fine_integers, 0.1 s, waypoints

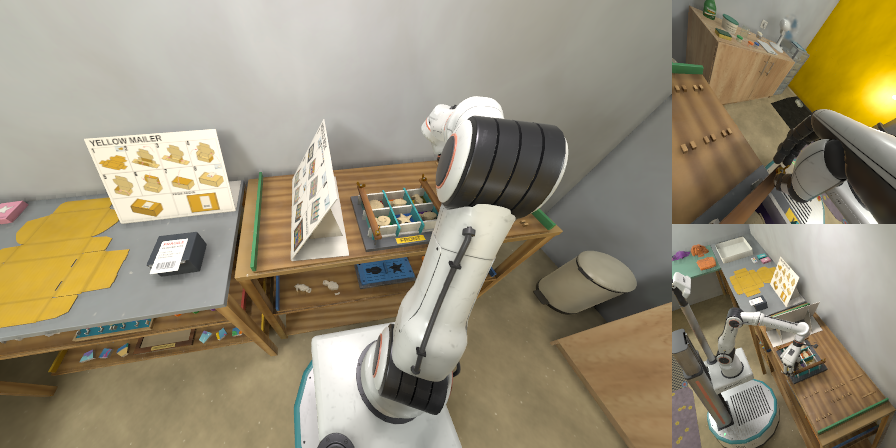R 426 -315 115, -5 -3 -100, -91 -42 6, 17, tips 15 47 177, 33 80 177, 10 89 180, -14 61 79, -32 59 72. Base. Camera 17 142 652, 64 -10 -77, -16 -99 0
42644,-31504,11504,26001,-16686,-370,1664,1467,4679,17662,3256,8022,17691,979,8922,17977,-1448,6098,7933,-3166,5901,7216,0,0,0

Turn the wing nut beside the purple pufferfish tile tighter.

42607,-31473,11429,24958,-18362,-504,367,2319,5164,17567,3372,8194,17759,845,8224,17704,-1439,5925,8411,-3044,5782,7625,-2,-34,1
